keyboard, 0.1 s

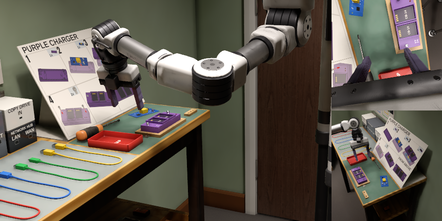R -131 428 1521, 16 94 30, 88 0 -48, 76. Camera 518, -1 29 96, 100 5 0

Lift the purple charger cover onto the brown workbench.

> d23 f1 w6 k4 j3
